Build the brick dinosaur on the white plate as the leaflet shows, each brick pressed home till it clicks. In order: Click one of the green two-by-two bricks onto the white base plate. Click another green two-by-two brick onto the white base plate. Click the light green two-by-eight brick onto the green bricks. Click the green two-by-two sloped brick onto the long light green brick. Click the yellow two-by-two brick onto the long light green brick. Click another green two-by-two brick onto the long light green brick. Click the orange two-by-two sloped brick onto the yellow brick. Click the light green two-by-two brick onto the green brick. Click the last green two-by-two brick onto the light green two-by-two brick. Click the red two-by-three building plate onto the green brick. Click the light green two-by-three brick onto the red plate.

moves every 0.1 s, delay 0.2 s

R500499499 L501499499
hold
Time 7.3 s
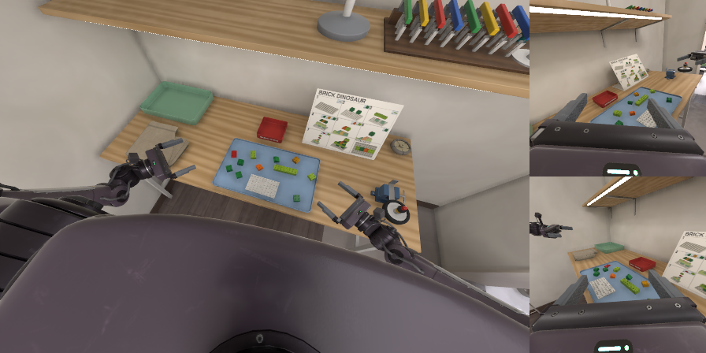C562 R559651318435509575576497565110e620583217 L427637352585510552548525416110e376564273

R501499499
Re501502500 L500498498e499500501
Re503503499 Le498500501
hold
Re503503499 Le498501501
Re504504498 Le498501502
R500499499e505505498 Le498501502
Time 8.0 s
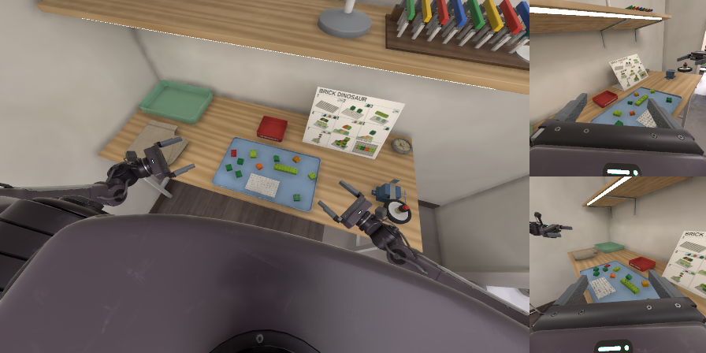C562 R560649318435510575576497565110e621581217 L426634352585510552548525416110e375562273

Re505504498 Le498500502
Re505505498 Le498501502
Re505505498 Le499501503
Re505505498 Le499501503
Re505505498 Le500501503
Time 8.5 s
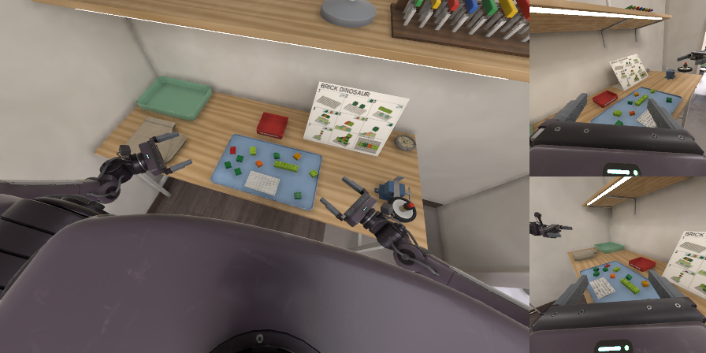C562 R559641318435509575576497565110e623575216 L426627352585510552548525416110e374554274

Re505505498 Le500501503
Re505505498 Le501501503
Re505505498 L500497500e501501502
Re504505499 Le502502502
Re504505499 Le502502502
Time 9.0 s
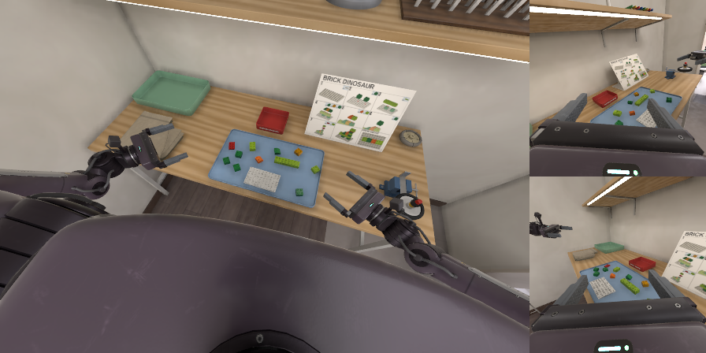C562 R559630318435510575576497565110e626568215 L426616352585510552548525416110e374544276

Re503505498 Le503502502
Re503505498 Le503503501
R500499498e503505499 Le503503501
Re502505499 Le504503500
Re502505499 Le504503500
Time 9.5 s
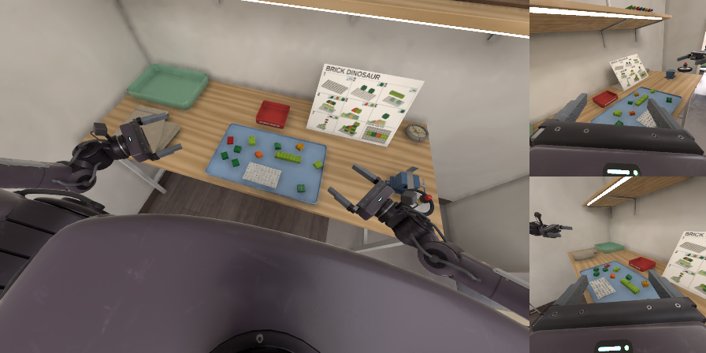C562 R559619318435510575576497565110e628559214 L426605352585510552548525416110e375533277

Re501505499 Le504504499
Re501505499 Le504504499
R500500499e500505499 L500500499e505505499
Re500505498 Le505505498
Re500504498 Le505505497
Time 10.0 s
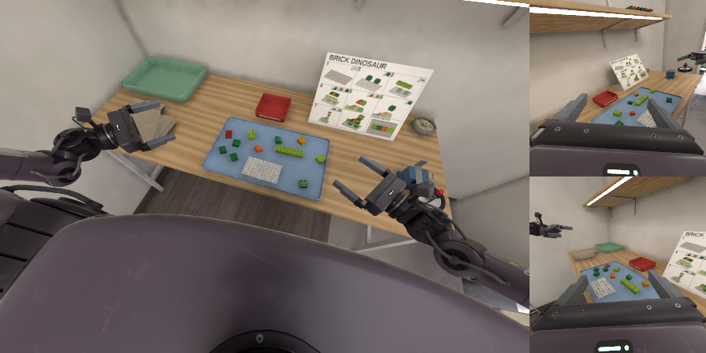C562 R559607318435509575576497565110e629549213 L426593352585510552548525416110e378523276

Re500503499 Le504504498
Re500503499 Le503504498
hold
Re500503500 Le501503499
Re500503500 Le501503499
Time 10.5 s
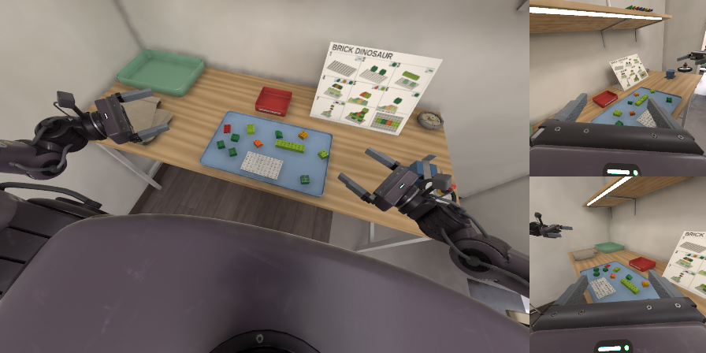C562 R559598318435509575576497565110e629541212 L426584352585510552548525416110e380515275

R500501498 L501501498
hold
hold
L500500499
hold
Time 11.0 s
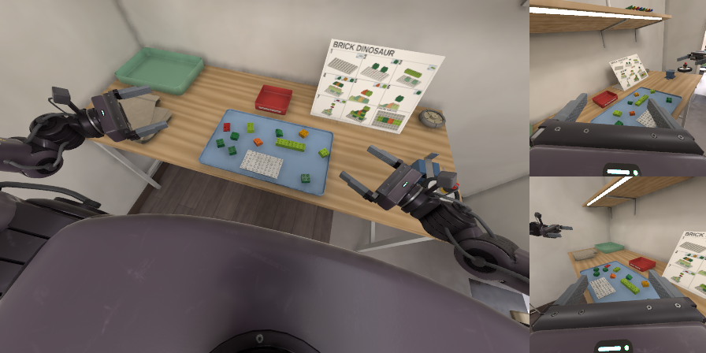C562 R559596318435509575576497565110e628539212 L427582352585510552548525416110e381514275

hold
R500503500497503498460
R498508503493507495460
R494519508489511492460
R489530512485514490500
R485539515482516490460
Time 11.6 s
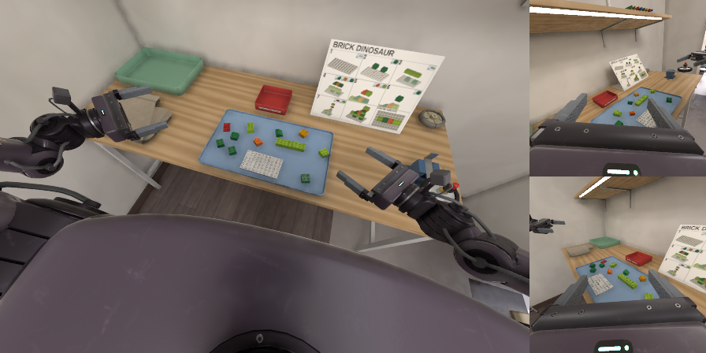C562 R559599319441518579580498560110e628538212 L426582352585510552548525416110e381514275

R483544516480516490460
R482545516480516492474
R482545516480516493500
R481546515479516494500
R481543514480516495500
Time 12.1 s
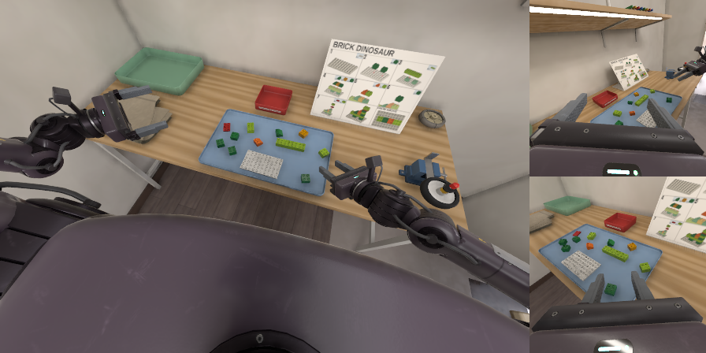C562 R549622328471554579594500535049e627567219 L427582352585510552548525416110e381514275

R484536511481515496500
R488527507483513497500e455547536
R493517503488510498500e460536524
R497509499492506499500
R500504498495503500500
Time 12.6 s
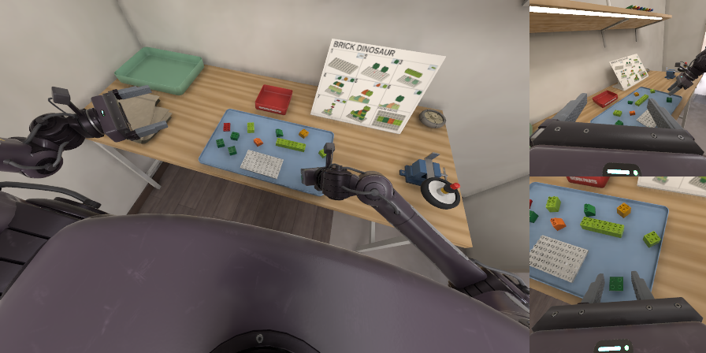C562 R541641335495580560600500508049e607598240 L427582352585510552548525416110e381513274

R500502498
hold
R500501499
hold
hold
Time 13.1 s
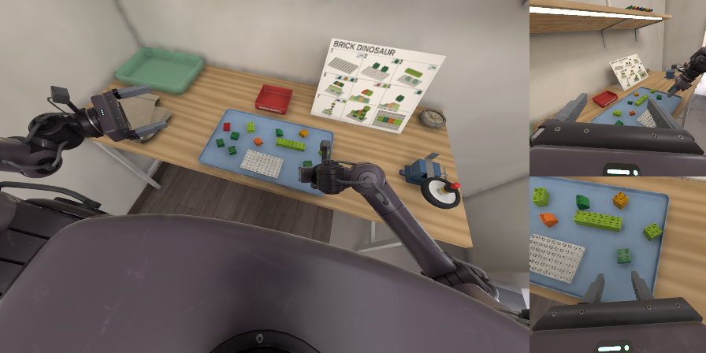C562 R540642335498583556600500504049e598605243 L427581352585510552548525416110e381513274

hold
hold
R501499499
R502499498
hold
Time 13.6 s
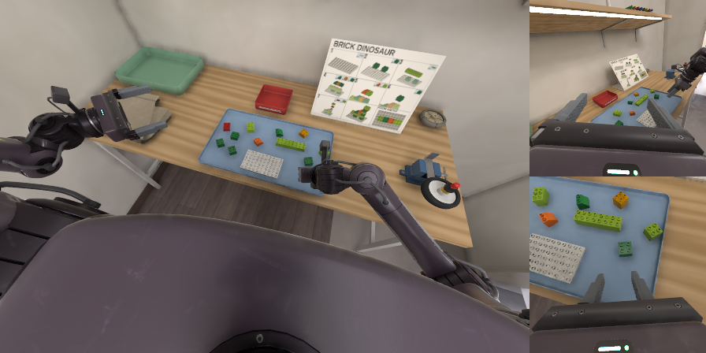C562 R540643335498583556600500504049e598605243 L427582352585510552548525416110e381513274

hold
hold
R503499509501500500500
R506499520
R508498531501500500500
R509498537502499500500
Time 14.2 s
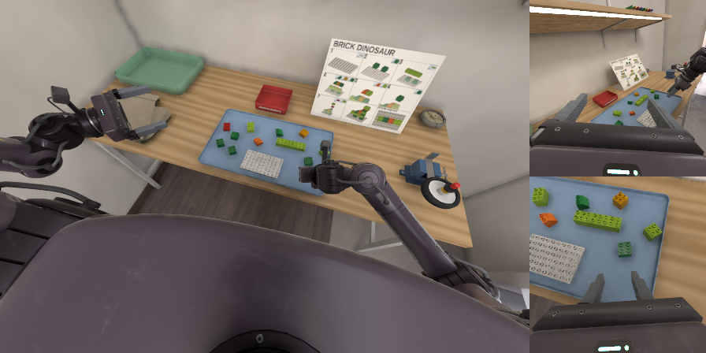C562 R541642336498583556600500504049e599605244 L427582352585510552548525416110e381513275

R508498531
R506498520
R503498509501500501500
R502499503
R501500500501500500500
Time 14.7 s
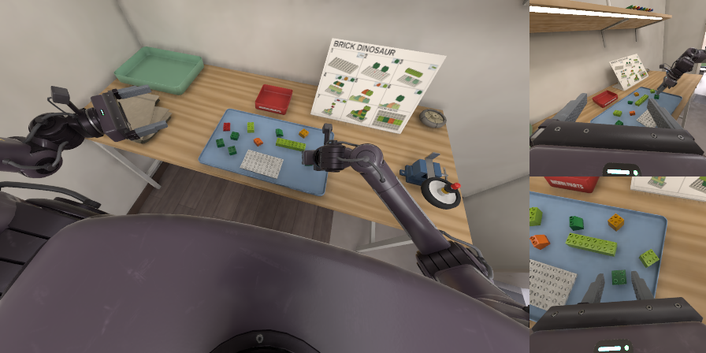C562 R544642352498582557600500505049e597602253 L427582352585510552548525416110e381513274

hold
hold
R501509500
R501519501
R500520501
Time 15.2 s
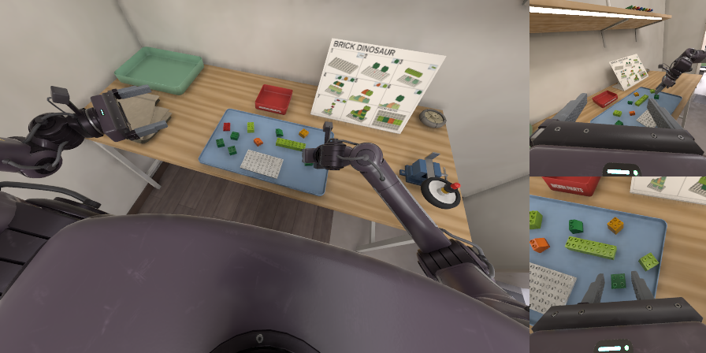C562 R545642354497581558600500505049e598602254 L427582352585510552548525416110e381513274

R500515500500500500460
R501509499500500500460
R501504498500500500460
R500500499500500500460
R500499499500500500469
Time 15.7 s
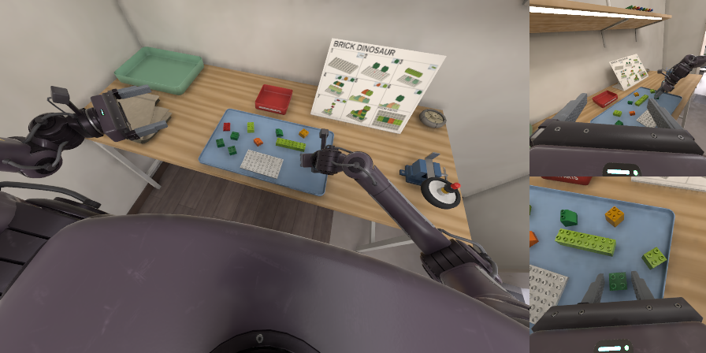C562 R545651354498581558600500505046e599601253 L427582352585510552548525416110e381513274

hold
hold
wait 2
R500490499
R497480498
R484474498500504500500e481510508
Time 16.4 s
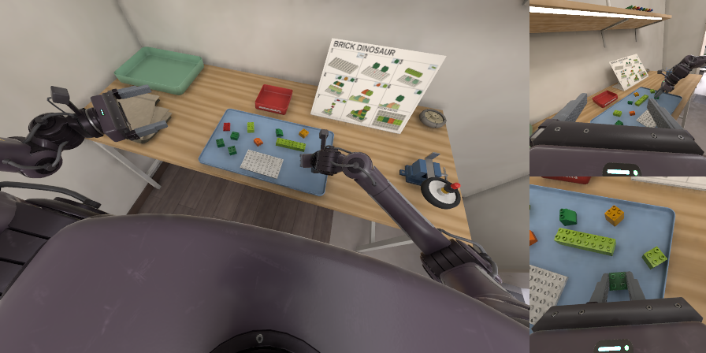C562 R545651354498582558600500505030e599601253 L427582352585510552548525416110e381513274

R470473497500507500500e468516513
R460480496500508500500e463515517
R454489496500509500500
R452496496500509500500
R452500495500509500500
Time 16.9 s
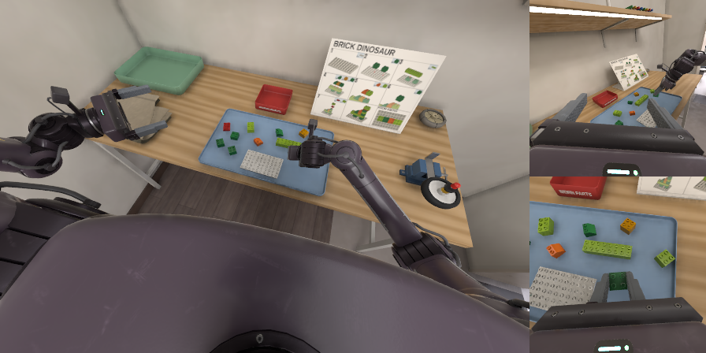C562 R530639353503581558600500495030e588606258 L427582352585510552548525416110e381513274

R453504495501509500500
R454506495501508500500
R458508495500508500500
R464509496500508501500
R473509497500506501500
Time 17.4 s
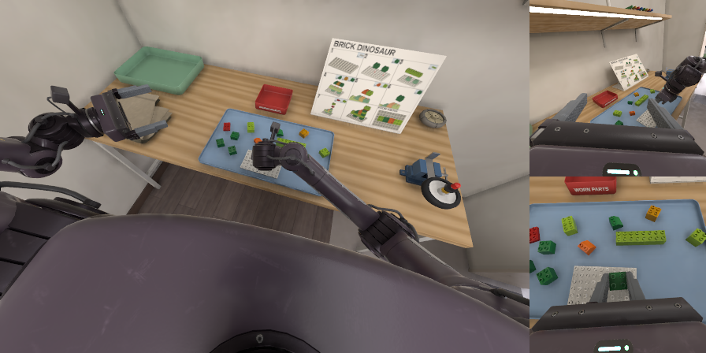C562 R504641351513581557597499478030e571605270 L427581352585510552548525416110e382513274

R482508497500504500500
R490507497500503500500
R496506498
R499503499
R500501499
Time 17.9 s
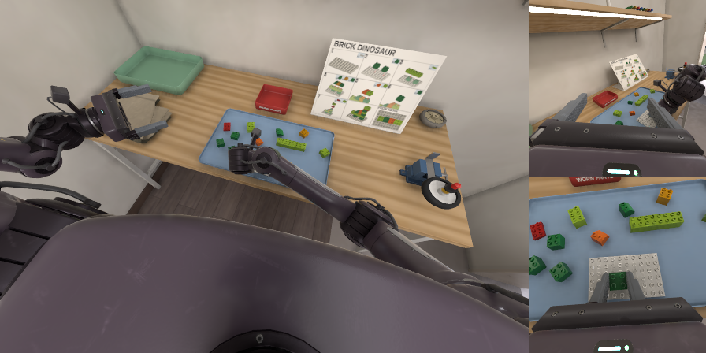C562 R493646350519581555595499468030e560603276 L427581352585510552548525416110e382513274

R500500499
hold
hold
R502499502
R503500505
R503500506
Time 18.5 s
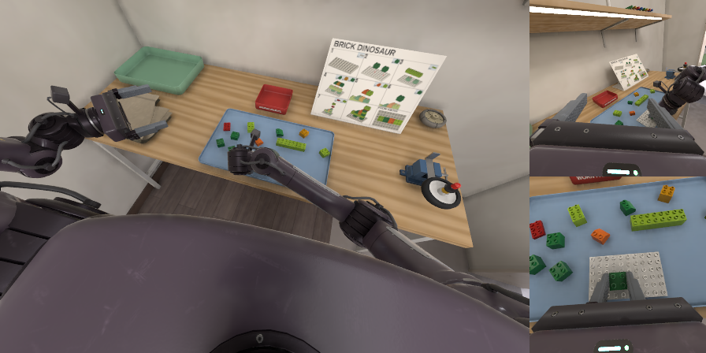C562 R492646350519581555595499469030e559602276 L427581352585510552548525416110e382513274

R502502505
R502504502
R501505500
R500504500
R500502501
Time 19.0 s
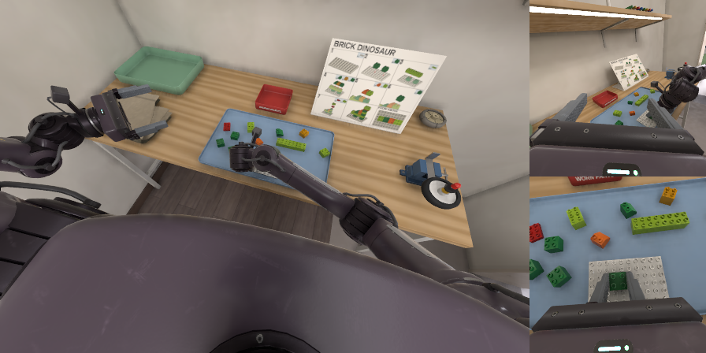C562 R493648353519581555595499469030e559601277 L427581352585510552548525416110e382513274

R502502501
R503503500
R502505499
R501507498
R501509498499500501500
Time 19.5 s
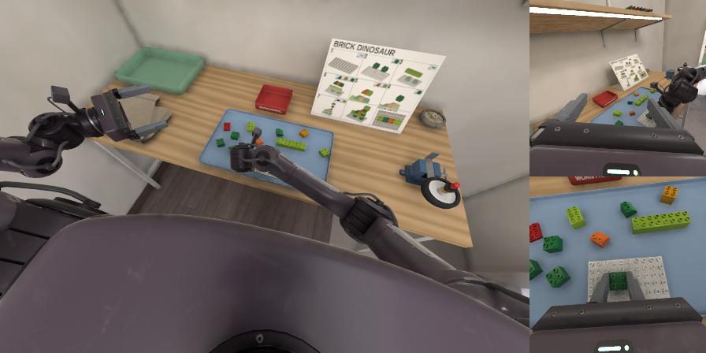C562 R493648354519581555595500469030e559601278 L427581352585510552548525416110e382513275

R501511498498500501500
R501512498
hold
hold
R501505498499500500500
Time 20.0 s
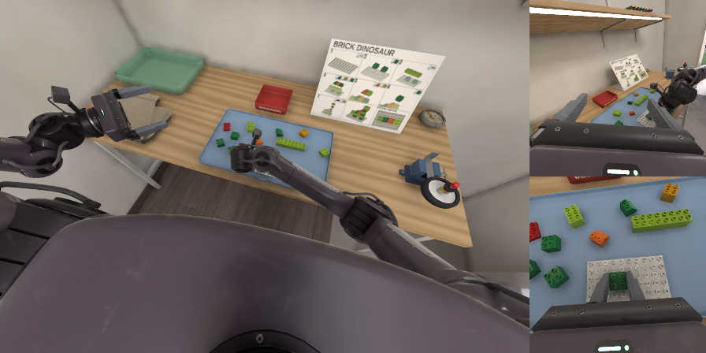C562 R493650355519581555595500468030e559601279 L427581352585510552548525416110e382513275

R501500499500500500514
R501499499
hold
hold
hold
